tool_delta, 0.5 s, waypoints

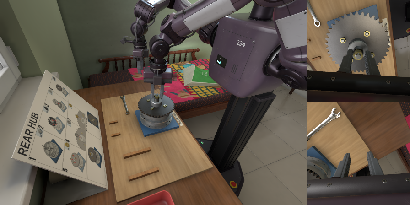R -63 383 787, 0 100 0, 18 0 98, 36. L 24 388 553, 0 100 1, 100 0 -4, 25. Base. Camera 552, 1 61 79, 100 -2 0

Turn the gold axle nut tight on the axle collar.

R500500500 L500499500500500371500 B500500500
